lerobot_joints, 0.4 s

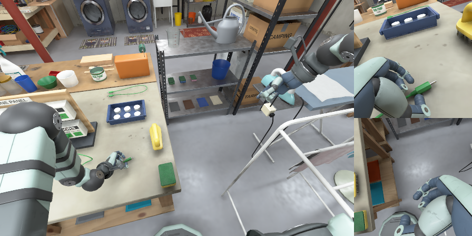R joints 167 43 4 92 34 -60 13, 461 -333 350, -19 80 -57, 59 -37 -72, 20, tips 14 17 91, 14 62 92, 5 37 62, -8 34 55. L joints 108 6 -11 118 -39 50 5, 471 180 19, 19 -51 -84, -93 -36 1, 13, tips 14 -21 90, 14 -57 91, 5 -36 62, -8 -34 55. Torso joints 826. Base. Head -8 49. Camera 132 -13 676, 65 -10 -75, -15 -99 0
{"right_j1.pos": 166.8, "right_j2.pos": 43.1, "right_j3.pos": 3.8, "right_j4.pos": 91.8, "right_j5.pos": 34.3, "right_j6.pos": -60.2, "right_j7.pos": 13.5, "right_grip.pos": 24, "right_thumb_x.pos": 13.6, "right_thumb_y.pos": 17.1, "right_thumb_z.pos": 90.5, "right_index_x.pos": 13.5, "right_index_y.pos": 62.2, "right_index_z.pos": 91.8, "right_middle_x.pos": 5.2, "right_middle_y.pos": 36.7, "right_middle_z.pos": 62.2, "right_ring_x.pos": -8.5, "right_ring_y.pos": 33.6, "right_ring_z.pos": 55.5, "left_j1.pos": 108.5, "left_j2.pos": 6.1, "left_j3.pos": -11.5, "left_j4.pos": 118.0, "left_j5.pos": -39.3, "left_j6.pos": 50.0, "left_j7.pos": 5.3, "left_grip.pos": 17, "left_thumb_x.pos": 14.0, "left_thumb_y.pos": -20.8, "left_thumb_z.pos": 89.9, "left_index_x.pos": 14.4, "left_index_y.pos": -57.0, "left_index_z.pos": 90.8, "left_middle_x.pos": 5.2, "left_middle_y.pos": -36.4, "left_middle_z.pos": 61.6, "left_ring_x.pos": -8.2, "left_ring_y.pos": -33.8, "left_ring_z.pos": 55.0, "t1.pos": 825.7, "forward.pos": 0.0, "left.pos": 0.0, "turn_left.pos": 0.0, "pan.pos": -8.4, "tilt.pos": 48.7}

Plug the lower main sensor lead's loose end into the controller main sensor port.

{"right_j1.pos": 166.8, "right_j2.pos": 43.1, "right_j3.pos": 3.8, "right_j4.pos": 91.8, "right_j5.pos": 34.3, "right_j6.pos": -60.2, "right_j7.pos": 13.5, "right_grip.pos": 25, "right_thumb_x.pos": 13.5, "right_thumb_y.pos": 17.0, "right_thumb_z.pos": 90.5, "right_index_x.pos": 13.2, "right_index_y.pos": 62.2, "right_index_z.pos": 91.7, "right_middle_x.pos": 5.2, "right_middle_y.pos": 36.7, "right_middle_z.pos": 62.3, "right_ring_x.pos": -8.5, "right_ring_y.pos": 33.5, "right_ring_z.pos": 56.2, "left_j1.pos": 107.7, "left_j2.pos": 5.8, "left_j3.pos": -10.5, "left_j4.pos": 115.8, "left_j5.pos": -36.7, "left_j6.pos": 49.3, "left_j7.pos": 7.8, "left_grip.pos": 19, "left_thumb_x.pos": 14.0, "left_thumb_y.pos": -20.0, "left_thumb_z.pos": 91.2, "left_index_x.pos": 13.9, "left_index_y.pos": -58.8, "left_index_z.pos": 91.4, "left_middle_x.pos": 5.7, "left_middle_y.pos": -36.4, "left_middle_z.pos": 62.1, "left_ring_x.pos": -8.2, "left_ring_y.pos": -33.8, "left_ring_z.pos": 56.3, "t1.pos": 825.7, "forward.pos": 0.0, "left.pos": 0.1, "turn_left.pos": 0.0, "pan.pos": -8.4, "tilt.pos": 48.7}
